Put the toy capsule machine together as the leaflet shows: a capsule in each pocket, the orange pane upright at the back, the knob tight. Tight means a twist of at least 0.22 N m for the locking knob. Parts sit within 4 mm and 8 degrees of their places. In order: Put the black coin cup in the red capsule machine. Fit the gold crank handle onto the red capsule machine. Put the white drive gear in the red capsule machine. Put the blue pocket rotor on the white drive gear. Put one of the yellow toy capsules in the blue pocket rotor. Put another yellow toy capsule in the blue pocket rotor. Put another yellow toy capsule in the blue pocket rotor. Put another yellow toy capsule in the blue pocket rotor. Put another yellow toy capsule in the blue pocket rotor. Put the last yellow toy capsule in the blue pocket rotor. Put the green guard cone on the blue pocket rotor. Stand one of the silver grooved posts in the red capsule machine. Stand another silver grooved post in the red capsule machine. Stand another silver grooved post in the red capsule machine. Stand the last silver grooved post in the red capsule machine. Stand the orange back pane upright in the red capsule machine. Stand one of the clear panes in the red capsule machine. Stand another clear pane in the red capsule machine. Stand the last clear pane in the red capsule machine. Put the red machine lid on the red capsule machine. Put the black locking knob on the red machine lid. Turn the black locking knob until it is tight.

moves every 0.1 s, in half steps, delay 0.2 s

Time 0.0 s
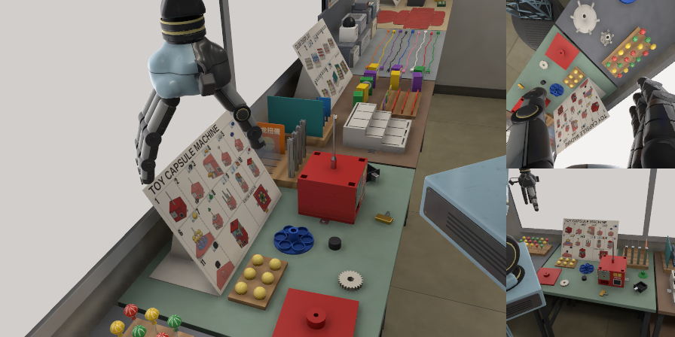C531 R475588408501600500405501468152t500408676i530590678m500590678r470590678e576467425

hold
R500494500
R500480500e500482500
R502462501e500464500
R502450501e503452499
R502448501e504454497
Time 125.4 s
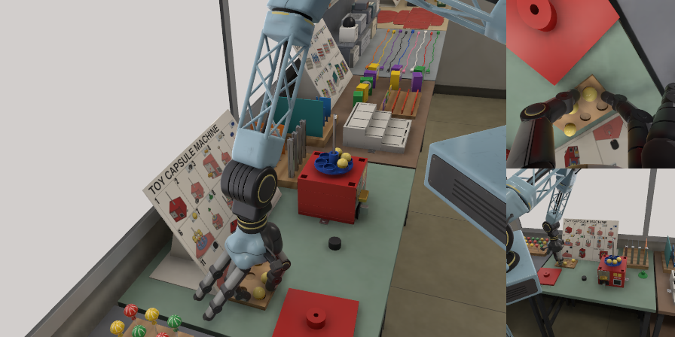C531 R491688431500600500409500457036t500469676i530625657m500529678r470625657e535521472

Rt500505500m500495500
Rt500509500m500492500
Rt500505500m500490500
Rt500505500m500495500
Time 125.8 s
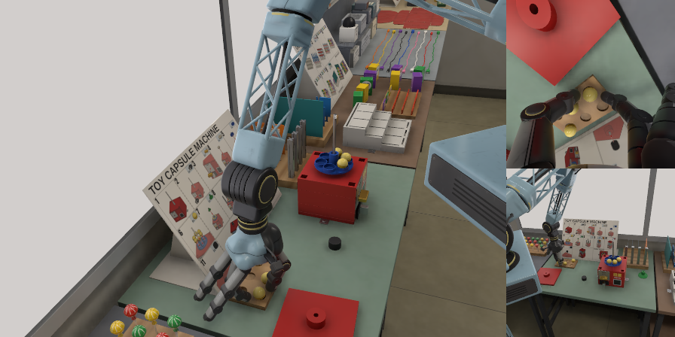C531 R491688431500600501409500458034t500471676i530625657m500528678r470625657e534521472

Rt500501500m500499500
Rt500511496i500498502m500486494r500496503
Rt500520492i500494505m500471487r500493506
Rt500527488i500493506m500462480r500493506
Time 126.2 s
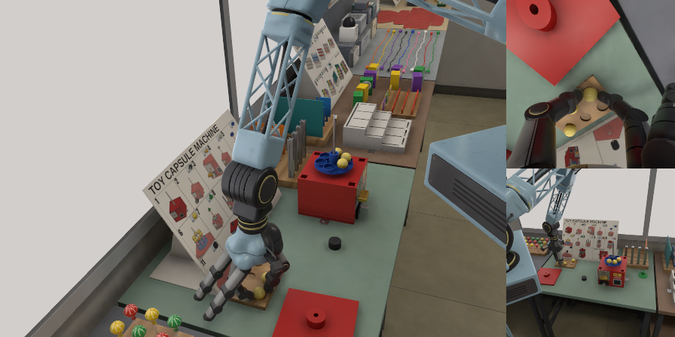C531 R491688431500600501409500458024t500475676i530625657m500522679r470625657e534521472

Ri500492506r500492506
Ri500492506m500463481r500492506
Ri500492506r500492506
Ri500492505r500492505
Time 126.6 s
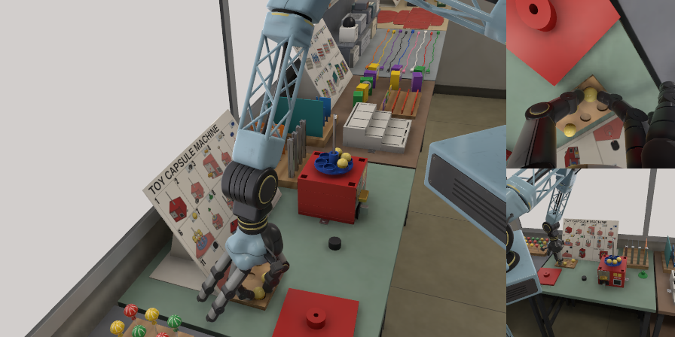C531 R491688431500600501409500458020t500477675i530618663m500520677r470617663e534521472

Ri500492505r500492505
Ri500492505r500492505
Ri500492505r500492505
Ri500492505r500492504
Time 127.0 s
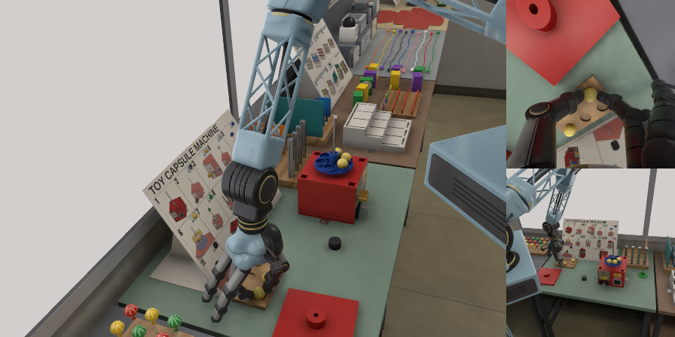C531 R491688431500600500409500458020t500477675i530608669m500520677r470607670e534521472

Ri500494503r500495502
hold
Rr500497501
Ri500498501
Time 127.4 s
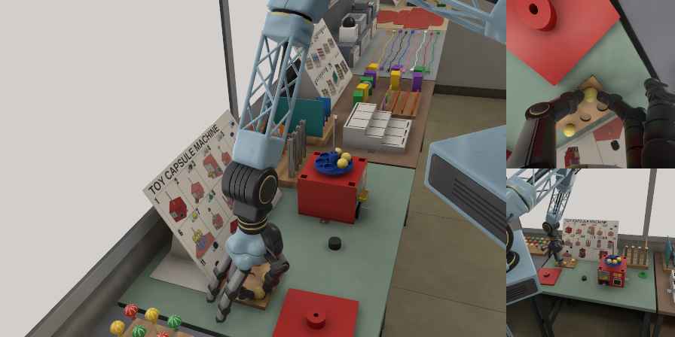C531 R491688431500600500409500458020t500477675i530599675m500520677r470598675e534521472

hold
hold
hold
R501476503498498499500
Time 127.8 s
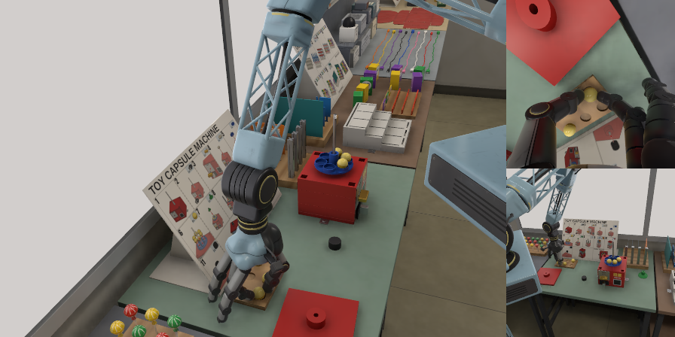C531 R491688431500600500409500458020t500477675i530597676m500520677r470596676e534521472

R501452510498496499500
R506436538497492498500
R512436564493488496500
R514444590490488494500e594490585
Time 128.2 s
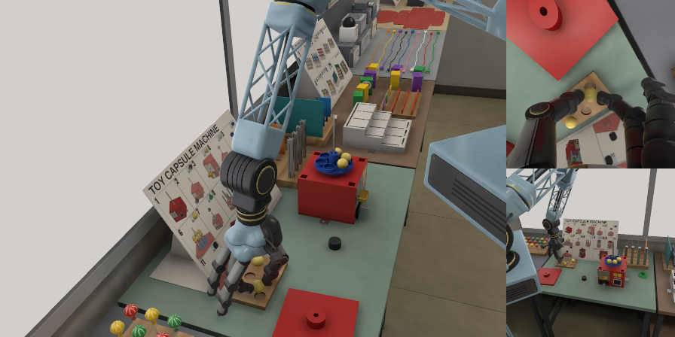C531 R491682432500600500410500456020t500477675i530596676m500520677r470595676e537518473

R515454600490486494500e596504586
R517464604491486495500e595516583
R516468606491486495500e586518571
R518470607491488495500e580518561
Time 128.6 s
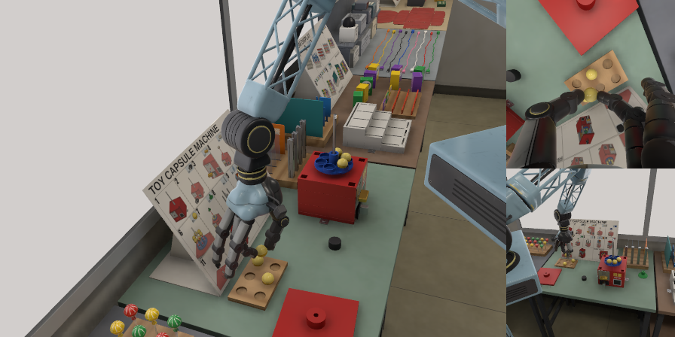C531 R494671450504600494415500447020t500477675i530596676m500520677r470595676e554514487

R522472607492488493500e576518552
R530472602492488493500
R537472601492486493500
R544470598492486493500
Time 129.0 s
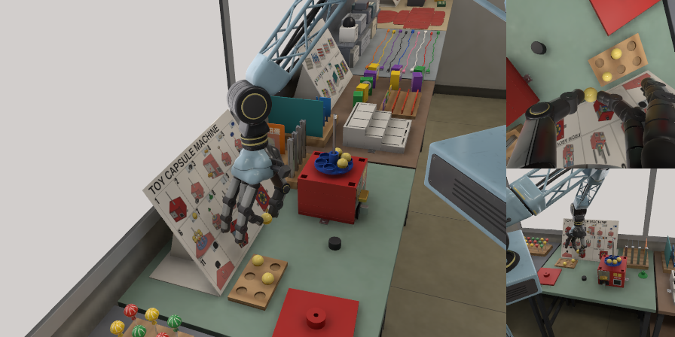C531 R498665471509599489421500439020t500477675i530596676m500520677r470595676e570517501

R550472595492486493500
R555472590493488492500e563506526
R561472587493488492500e561504523
R566472583495486493500e559500517
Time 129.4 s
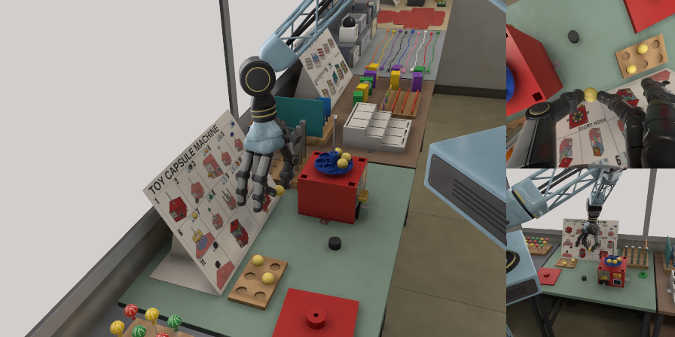C531 R507659490514598484427499431020t500477675i530596676m500520677r470595676e585519508

R570472579495486493500
R572474575495486493500
R575476574493488492500
R573480573494486490500e545502509
